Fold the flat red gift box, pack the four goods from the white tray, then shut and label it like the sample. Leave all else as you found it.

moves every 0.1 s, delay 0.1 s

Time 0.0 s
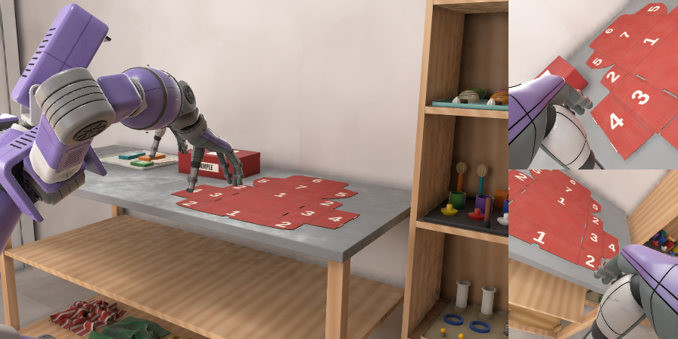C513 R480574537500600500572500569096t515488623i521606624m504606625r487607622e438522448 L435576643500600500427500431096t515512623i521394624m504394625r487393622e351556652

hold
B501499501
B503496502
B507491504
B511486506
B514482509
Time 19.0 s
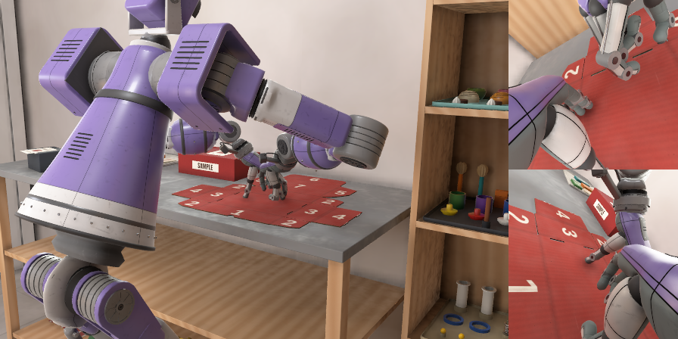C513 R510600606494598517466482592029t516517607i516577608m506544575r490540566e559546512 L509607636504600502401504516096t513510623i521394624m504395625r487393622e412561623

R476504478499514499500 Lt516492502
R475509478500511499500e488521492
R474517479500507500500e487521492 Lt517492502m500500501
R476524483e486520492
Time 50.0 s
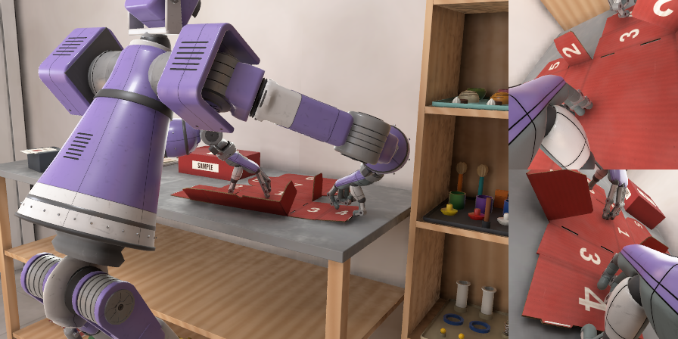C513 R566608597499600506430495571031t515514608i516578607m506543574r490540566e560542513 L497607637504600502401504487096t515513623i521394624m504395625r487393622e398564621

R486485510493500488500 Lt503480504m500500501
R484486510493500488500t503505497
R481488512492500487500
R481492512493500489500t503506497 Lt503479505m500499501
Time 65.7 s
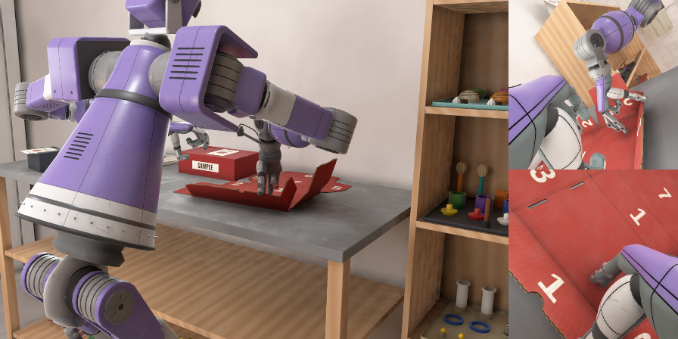C513 R509600611493590458515543589089t515491624i523594628m506597625r490541562e549544545 L459575629553585495416553509030t515484608i515421613m506456574r490460566e347535607

Rt500512503i501501499 Lt500495499i501507494m500500499r500500499
R496500495499500500500t500509502i501504499m500499500 L508510499500500505500t501492498i502511492m500500497r500500497
R491499486t500502501i501510498m500506501r500500502 L518523497501501512500t500503499i500497497m500500501r500500501e520522512
R488499481499499500500t501493498i501514496m500511500r500500504 L525528497502501515500i499494499m500500502e529530515
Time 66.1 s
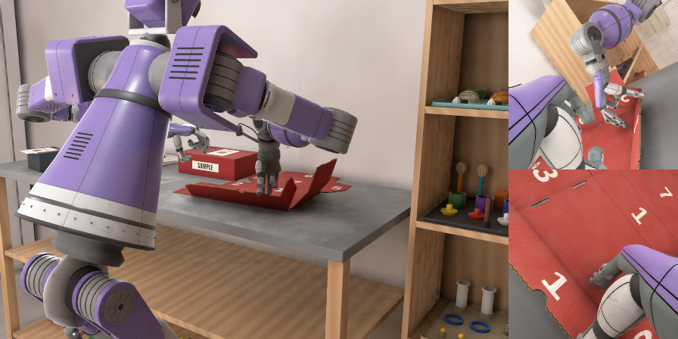C513 R507600609493590457515543589080t515498626i523591628m506594626r490541562e549544545 L461578628548588494413548510017t516475606i517431607m506456572r490460564e349536608

R488499479t500489497i500513496m500511499r500500504 L526530497503500516500
R488500478m500507499 L526530497503500517500
R487501477i500506498 L525529497503500517500i500499500
R487501476i501505498 L526530498503500517500
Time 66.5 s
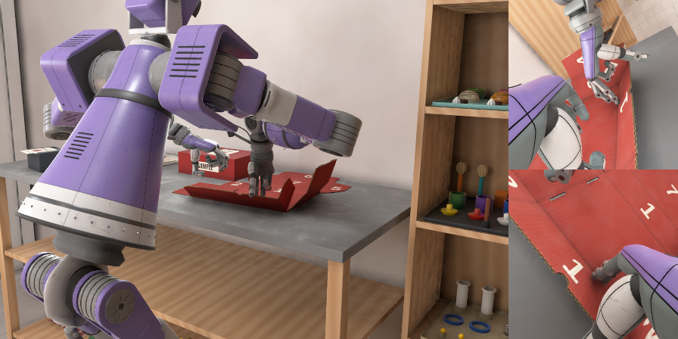C513 R502599600493590457515544589096t515489623i523602625m506606625r490540566e551545541 L472592627525597496404525512029t516483607i516423607m506456575r490460566e363549615

R488501477499500501500i501505498 L526530497503501516500
R490501482 L518521497502501511500
R494501489 L506507499501500505500
R496501494i501504499 L500502500
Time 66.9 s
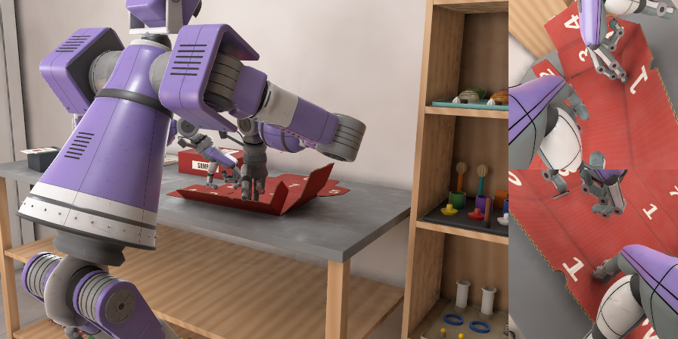C513 R498599592492590457514544589096t515488623i523604625m506606625r490540566e552547537 L480602626505600499401505513029t516483607i516423607m506456575r490460566e381558620

R498501498
Ri501504498
hold
Ri500501500
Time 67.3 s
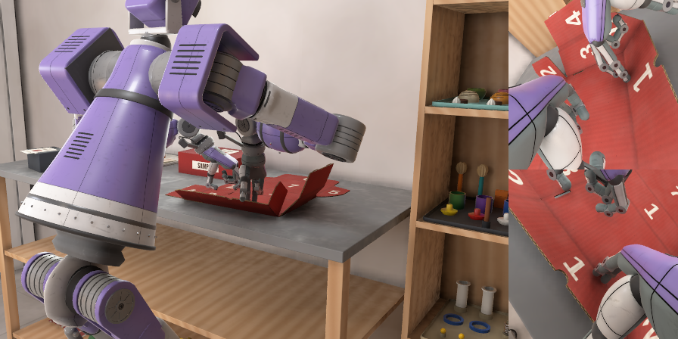C513 R497599590492590456514544589096t515488623i524608623m506606625r490540566e552547537 L480602626505600499401505513029t516483607i516423607m506456575r490460566e382558620

Ri500499501
Ri499497501 L500500499
R499500500 L499499498
hold
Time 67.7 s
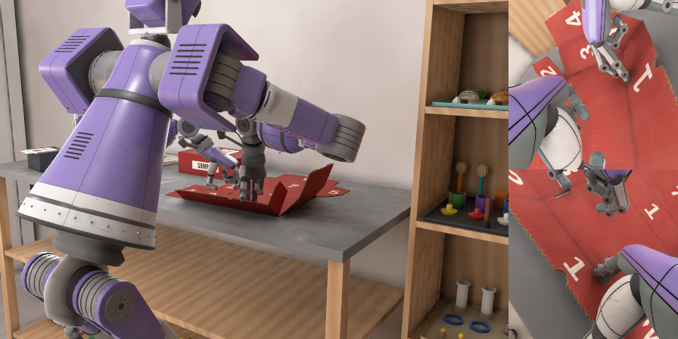C513 R497599591492590456514544588096t515488623i524606624m506606625r490540566e552547537 L480602626505600499401505513029t516483607i516423607m506456575r490460566e381558620

R500500499i500501500
hold
Ri501503499
L500501500
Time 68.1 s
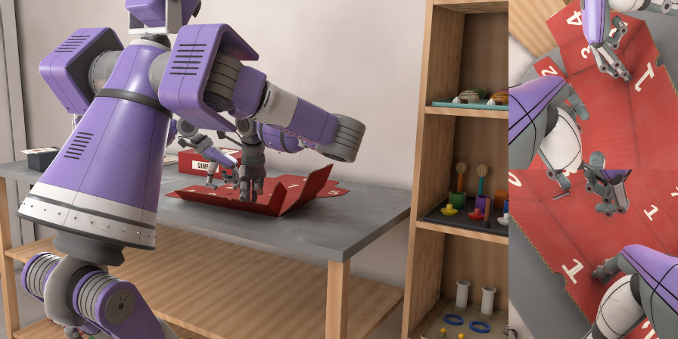C513 R497599590492590456514544588096t515488623i523605625m506606625r490540566e552547537 L480602626505600499401505513029t516483607i516423607m506456575r490460566e381558620

R501501502504501499500 L501511500500501499500
R502502504508502498500e503499495 L502524501500503499500
R502503505509502498500 L501527501500503500500
R503503506510503498500 L501523500
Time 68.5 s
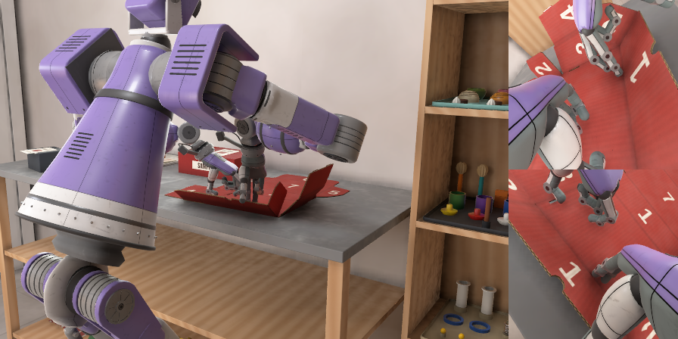C513 R498600592493593464517537591096t515488623i524606624m506606625r490540566e553547535 L480608626506600499401506516029t516483607i516423607m506456575r490460566e382560619

R505504508512502497500 L500514500
R508505512514500497500
R510505517508500498500
R512504520500500500500 L500509500t500502501
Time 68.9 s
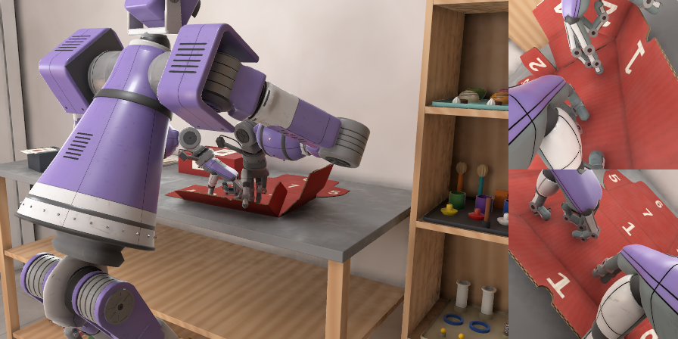C513 R500602597496598481519520596096t515488623i524606624m506606625r490540566e554549531 L480611626505600500401505516028t516482606i516423607m506456575r490460566e382562618

R512500521495500501500
R512496519493500502500t500506502
R509496515492500502500t501509503 Lt501502501
R507499512491501502500t501512504 Lt502503501
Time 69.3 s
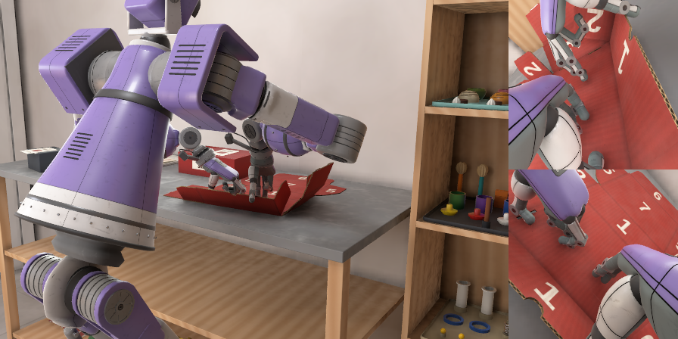C513 R505601604494596473519528594096t515479620i524606624m506606625r490540566e553547535 L480611627505600500401505516028t515483606i516423607m506456575r490460566e383562618

R505503510492500502500t501513505
R505507508493500502500t501513504
R504512505494500501500t500514505e496499509
R503514503496500500500t500518506 L499508499t503503501
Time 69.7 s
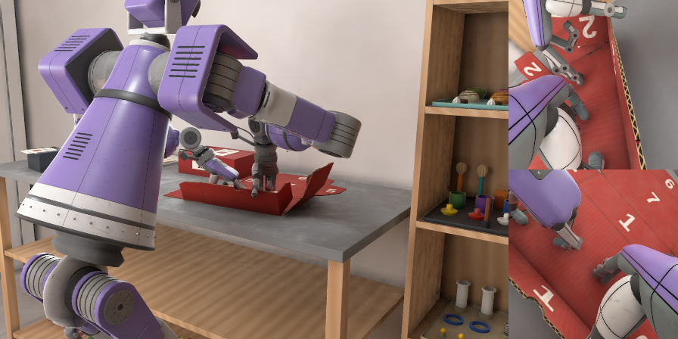C513 R506601607492592462518539590096t516480620i524606624m507605625r490540566e550546541 L481611627505600500401505516029t515483606i516423607m506456575r490460566e383562618

R502515501t500519506 L499491500
Rt500524508m499504501 L498469502
Rt501528509m499506501 L498451506t501500500
Rt501531510m499508501 L496448505t499499499
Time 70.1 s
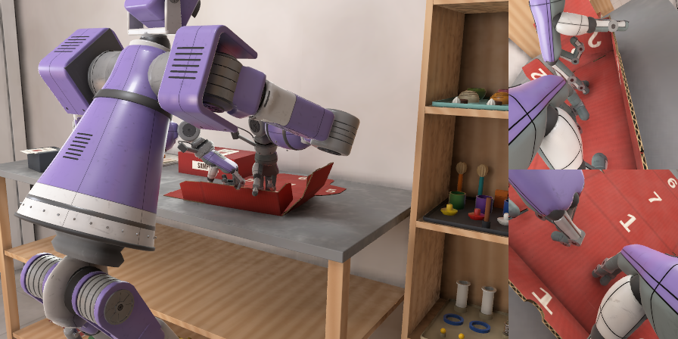C513 R506601608492592461518540590096t515475617i524606624m506602625r490540566e550545543 L480602627505600500401505516031t518486607i516423607m506456575r490460566e382560619

Rt501535510 L490459504499500496500t499498499
R502515498t502537511m500509500 L484471502498500491500
Rt502537510 L477481500497500486500t499499500
Rt502536509m500510500 L474489499496499483500t499500500
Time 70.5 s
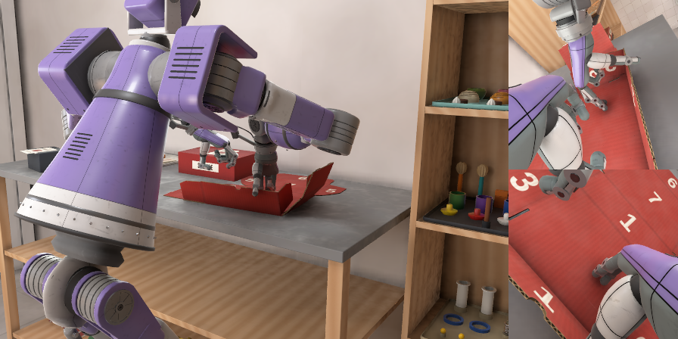C513 R506601607492592461518540590096t514478619i524606624m506603626r490540566e550544543 L474585627515599498402515516029t517483607i516422607m506456575r490460566e375552621

Rt502537509m500510499 L472493499496499482500
Rt502538509m500510499 L471495499496499482500
Rt502539509 L473497499496499484500
Rm500510498 L476498500497499486500e472473483
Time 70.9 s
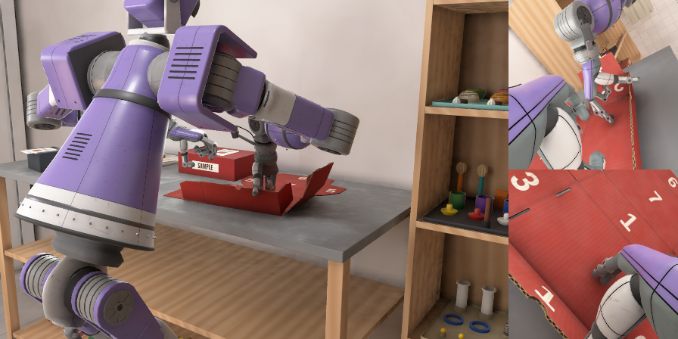C513 R506601607492591460518541590096t514480620i524606624m506605626r490540566e550544543 L462581625541591494410541513029t516484607i516422607m506456575r490460566e354542611

L481498502498499488500e480477487
Rt502537508m500510499 L490500503
Rm500510499
Rm500511499 L501502503499500500500
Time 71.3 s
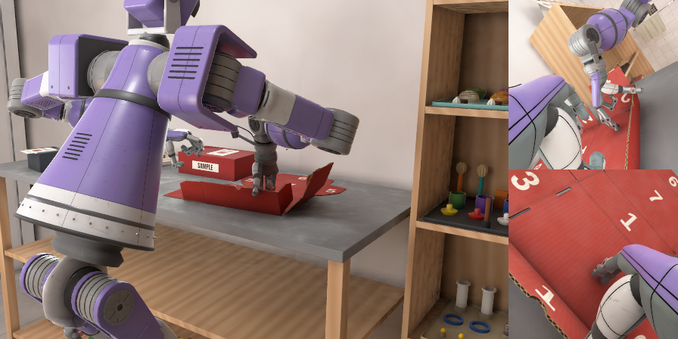C513 R506601607492591460518541589096t514481620i524606624m506605625r490540566e550544543 L455580624553585494416553512029t516484607i516422607m506456575r490460566e346533606

Rm500511498
Rt502536508
Rm500512498 L502501502
hold
L505506496500499500500
L509514487500497500500
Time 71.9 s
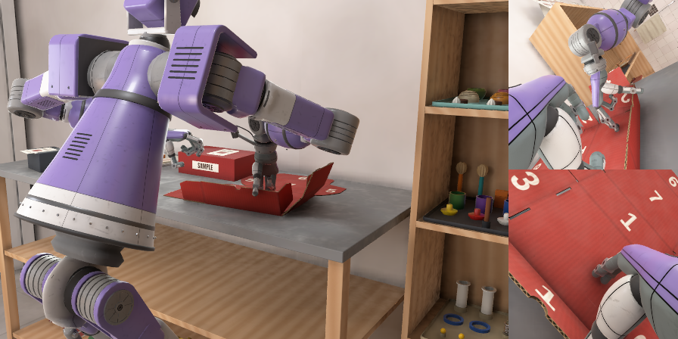C513 R506601607492591460518541590096t514481620i524606624m506605625r490540566e550544543 L456580624553585493416553511029t516484607i516422607m506456575r490460566e346533606

Rm500513498 L511519483499497501500
L511520482499497501500
L511524492500497500500
L512531505
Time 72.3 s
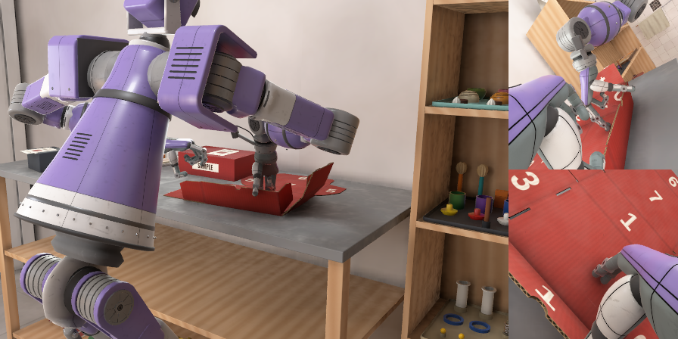C513 R506601607492591460518541590096t514481620i524606624m506605625r490540566e550544543 L459587617553585495415553507029t516484607i516422607m506456575r490460566e347537605

L513523515
Rm500513497 L513507518
Rm500514497 L510499518
L506498518
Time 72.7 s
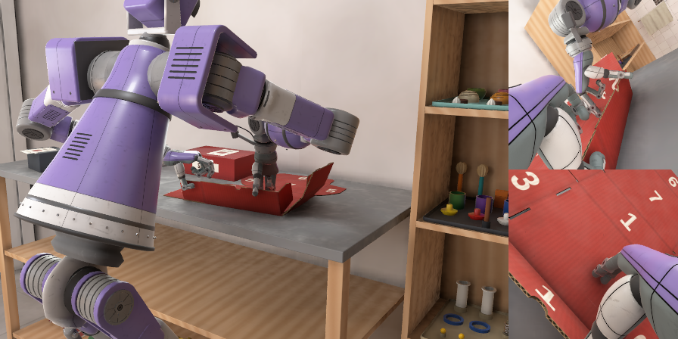C513 R506601607492591460518541590096t514481620i524606624m506605625r490540566e550544543 L464595620553585496416553506029t516484607i516422607m506456575r490460566e352547605

R502518499501500500500 L502501523500500502500e507499508
R501519497503500500500 L500504531500500504500
R501518496503500500500t498532506m503506499 L511505532500500506500
R502518498t496532506m504504500 L527505526500500507500
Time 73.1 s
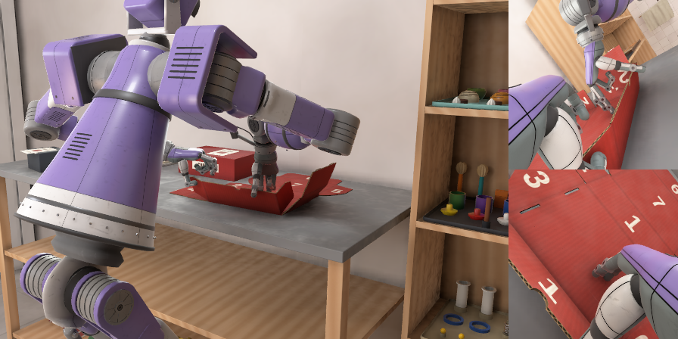C513 R506601607493593463519537591096t519484622i524606624m504613623r490540566e550545542 L465595630551586496414551507030t517484607i516422607m506456575r490460566e355548608

Rt495532506m504501501 L538504514501500508500
Rt494531506m505499502 L542504500501500508500
Rt493532506m505498502 L538503485501500507500t499498499
Rt493533506m506497502 L534504473501500506500t499497499
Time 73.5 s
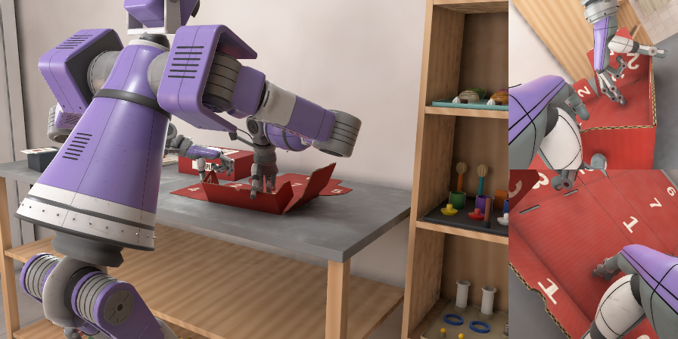C513 R506601607493594466520535591096t519484622i524606624m504613624r490540566e551545541 L478596635541591497409541507032t516485607i516422607m506455575r490460566e368552617

Rt493534506m506496502 L521502470500499506500
Rt492535506m506495502 L510502470500499505500
Rt491534506m506494502 L503502481500500503500
Rm505493502 L502502493t501500500
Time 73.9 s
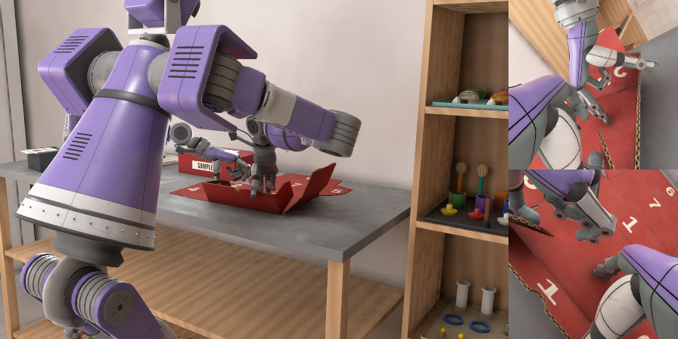C513 R506601607493594466520535592096t518484622i524606624m506612624r490540566e551545541 L488597623532595498406533507028t515483606i516422607m506456575r490460566e376556620

Rt491533505m504492502
Rm503492502
Rt491533506m502492502 Lt502501500
Rm501493502
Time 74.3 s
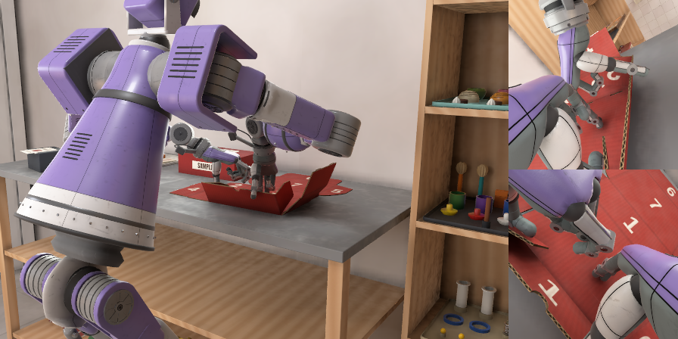C513 R505601607493594466520535592096t516483621i524606624m509609625r490540566e551545541 L488597620532595497405532508028t515483606i516422607m506456575r490460566e377556619

Rm500493502
L503502503
R505516498m499493502 L503503503t501501500
Rt492535507
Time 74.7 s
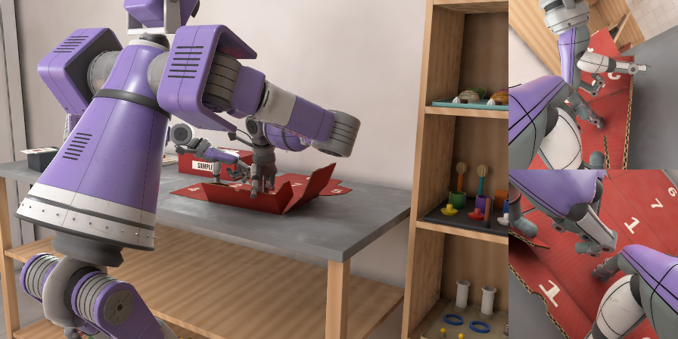C513 R505601607493594466520535592096t515481620i524606624m509607625r490540566e550545542 L488597621532595497405532507029t516483607i516422607m506456575r490460566e377556619

Rm498494502
hold
Rm498494502 Lt500499500i500502500
Rm498493502 L499501497500503501500t500495500i500505500
Rm497493502 L494500493500506501500
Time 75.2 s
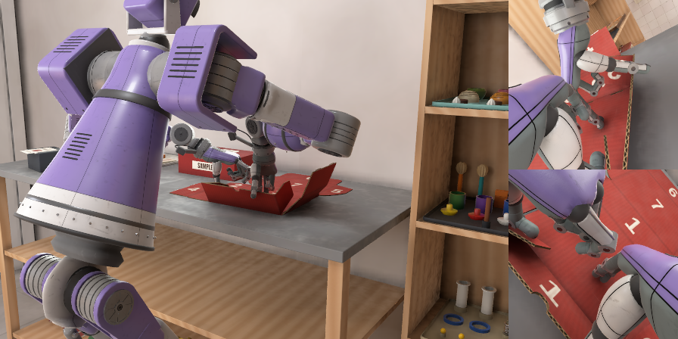C513 R505601607493594466519535592096t514481620i524606624m508607625r490540566e550545542 L488598621531595497405531508028t516483607i516423607m506456575r490460566e377556619

L494496506502509502500t501495500i501505500
L496491526505510503500i501505500
Rm498496501 L493491532507511505500i501505500
L488494527507512506500i500505500
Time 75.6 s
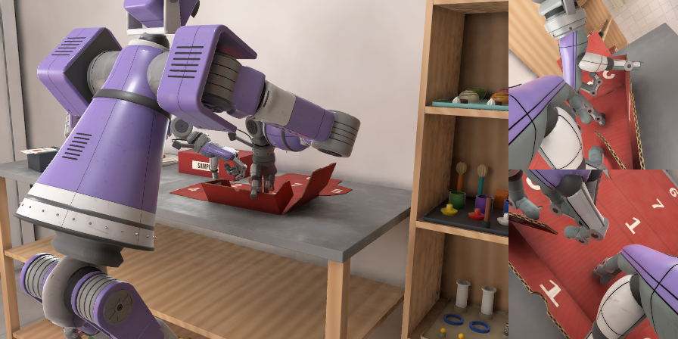C513 R505601607493594465519535592096t514481620i524606624m506604626r490540566e550545542 L484595625527596498406527523019t517477607i517430607m506456575r490460566e377552622

Rm498497501 L485497521507511507500t500498500i500505501
Rm499498501 L484500517508509509500t500497500i500505501
Rt492535506m499499501 L483502515509507511500t501496500i501505500
L484504512508506512500t501496500i501506500
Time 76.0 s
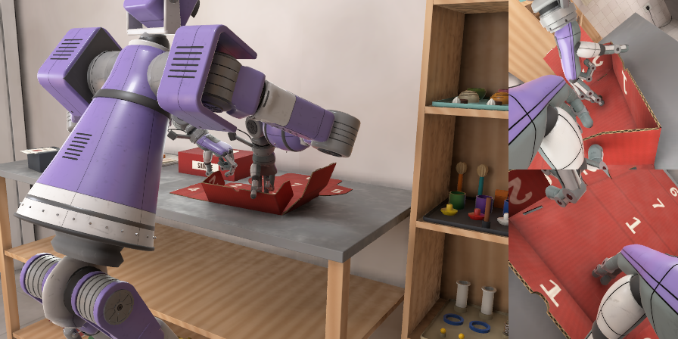C513 R505602607493593465519536591096t514481620i524606624m506604626r490540566e550545542 L476593633516599506409512539014t517475607i517436608m506456575r490460566e377547625

Rm499500501 L490503507505504508500t501496500i501506500
Lt500496500i500505500
Rm500501501 L501502502500500501500t500496500i500506500
Rt493531505 Lt500496500i501506500
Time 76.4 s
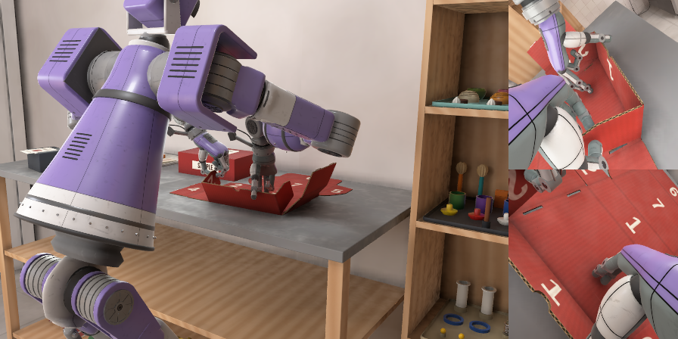C513 R505602607493594465519535592096t513484622i524606624m506604626r490540566e550545542 L472594636507599512410501544006t517470607i518442608m506456575r490460566e377545626

Rt494530505m500501501 Lt500496499i501506499
Rm500502500 Lt500496499
Rt493529505 Lt500496499
Rm499503500 Lt500496500
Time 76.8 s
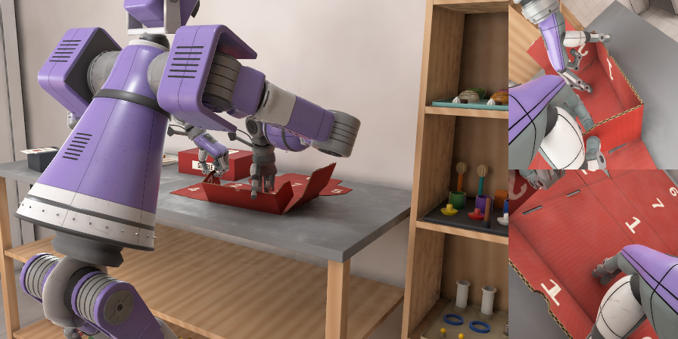C513 R505602607493594465519535591096t514484622i524606624m506604625r490540566e550545542 L472594636507599512410501544000t517465606i519448608m506456574r490460566e377545626

Rt493528505 Lt500500499i500501499m500500499
Rt494528505m499504501 Lt501491494i502510493m500500497r500500498
Lt503482488i504517487r500500497
Rt494527505 L503501502t503478485i505520484m500500497
R506514499496499501500m500505500 L505503506498500502500m500500497r500500497
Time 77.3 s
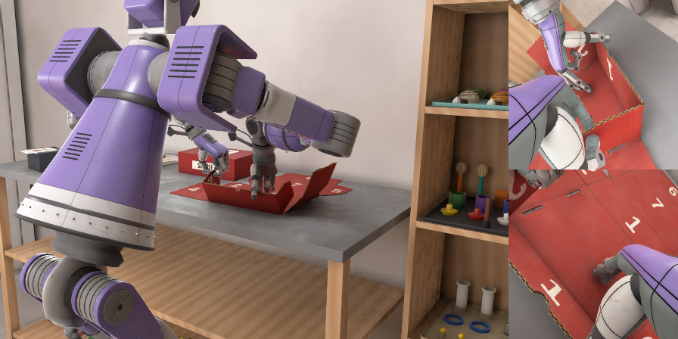C513 R505602607493594466519535592096t514484621i524606624m506604625r490540566e550545541 L472594636507599512410501544000t518464605i520449607m506456572r490460564e377545626

R506512500493500502500t494526505 L508507511495500503500t503477485i505521483m500500497r500500497
R505512500493500502500t495524505m500506500 L509511516494500504500t503477484m500500497
L510514518493500505500m500500497r500500497
R504513497t498518503m499507500 L510515515492500505500i505521481m500500497
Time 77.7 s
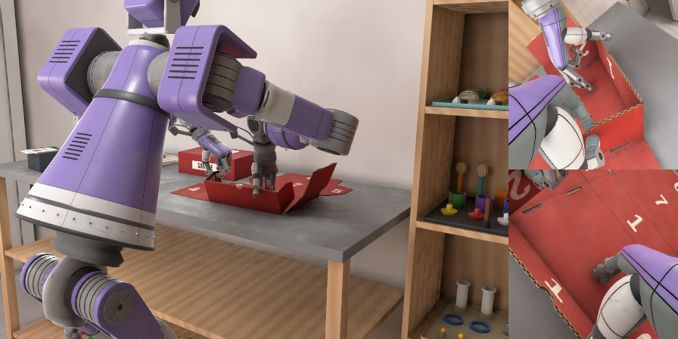C513 R506601608492592461519540590096t511490623i524606624m507604625r490540566e550545544 L474596639504600506410501544000t517463606i519450608m506456569r490460561e382546627

R503512496t501510502 L508514512493500505500
R502504496t502501500m498511499 L505510509495500504500m500500497r500499498
R502495496t505486498
R505493506t505483497m497510499
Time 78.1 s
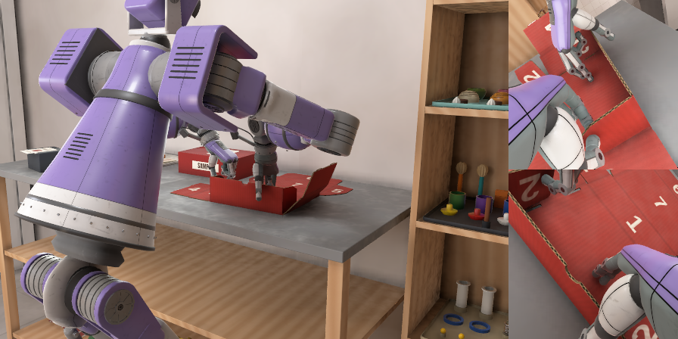C513 R506601608493592462518539590083t510506627i524606624m507604626r490540566e550545543 L476601643497600495410500544000t517464606i520450608m506456566r490459558e391549629

R508496517498501501500t504485497m499502500 Lm500499498r500499498
R507501516499501501500t502492498m500496501
R504506507m501494501
R501512502m501495500
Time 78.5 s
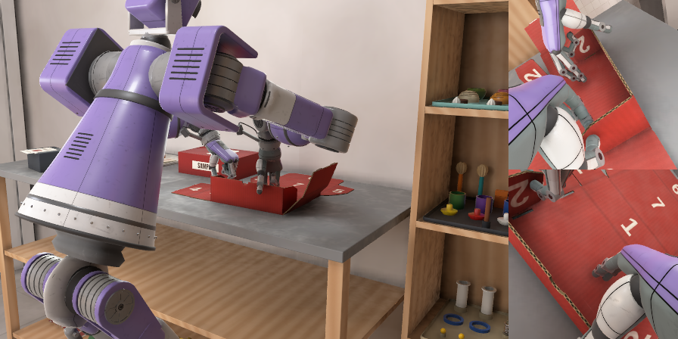C513 R509599613491591459519542589096t515490624i524606624m505612625r490540566e549543546 L477601644497600495410500544000t517464606i520450608m506455563r490458556e392549629

R500517500
R500517498t500501500m501500500
L500503500
Rt500507502m501504501
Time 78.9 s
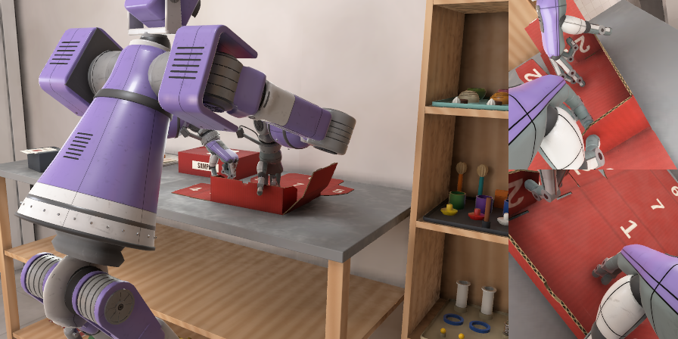C513 R509601614492592462519539590096t515482621i524606624m505603624r490540566e548545546 L477601644497600495410500544000t517463606i520450608m506455563r490458556e392549629

Rt501508503m502505501
Rt499508503m502506502
Rt499508503i499501500m502507502
Rt499510504m502508502
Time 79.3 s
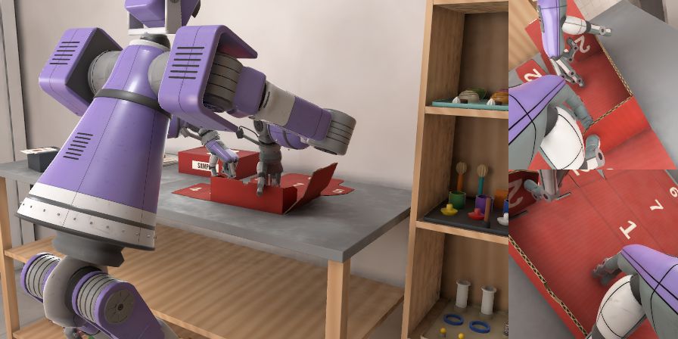C513 R509602614492592463520538590096t516482621i524606624m506602625r490540566e548545546 L477601644497600495410500544000t517464606i520450608m506455563r490458556e392549629

Rt499512504m502509501 Lt503482488i504517487r500499500
R499516495t500513504 Lt501493497i501506496
R500518496t500515505i501501500m502509500 L500502500t500501500i500499500r500501500
Rt500514504m503510499 Lt500502500r500501500
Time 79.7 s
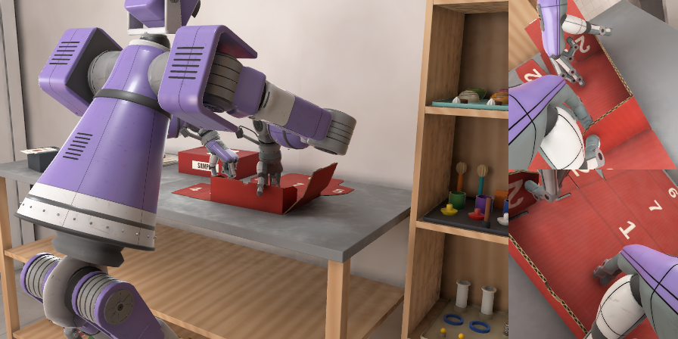C513 R509601614492593463520537591096t515484622i523605625m506603626r490540566e548545546 L477601644497600495410500544000t517464606i519450608m506455563r490457556e392549629

Rt500514504m503511499 L500501500t500502500i500498501
Rm503512499 Lt501503500i500498501
Rt500514504m503513499 L502499504500499499500t501506501i499493500m500501502r500500502
L505495513502493497500t500510500i498486499m500501506r500501505
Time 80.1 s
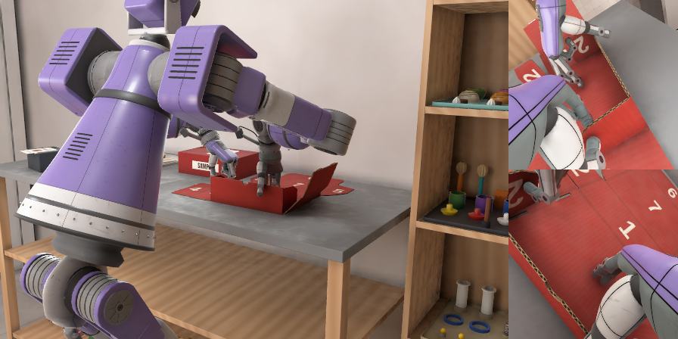C513 R509601614493593464520537591096t515486622i524606624m506603626r490540566e548545545 L476601643497600495410500544001t517467606i519448609m506455563r490458556e392549629

Rt500515504m503514499 L509491523503487495500t499513501i498482499m500502507r500501505
Rt499516504 L510491532503485494500t498515503i498481500m500501507r500501506
Rt499517504m503514498 L508495537503485493500t498511502i498487500m500500506r500501506e498496501
L506501542503485492500t498504499
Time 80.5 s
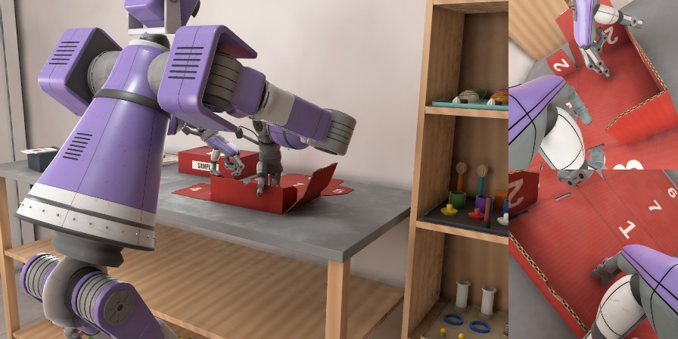C513 R509601614493593464520537591096t515488623i524606624m506604626r490540566e548545545 L480597654505600500404505527025t516482609i517427608m506457571r490459562e391548629

Rm504515498 L503505546503485492500
L503509547503485492500t501498498m500500501
Rm504516498 L503513545503485493500t501499499
Rt500511503 L502524540503488496500
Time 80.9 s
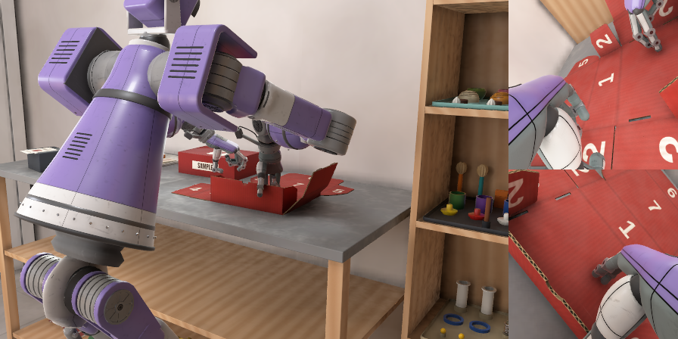C513 R509601614493593464520537591096t515490623i524606624m506604625r490540566e548545545 L481599673517598507401516505029t516484607i516423608m506457574r490460566e392549629

Rt499510502m504517497 L502532533502491500500
Rt499509502 L502524519501495501500
Rm504518497 L502510507
Rt499508502
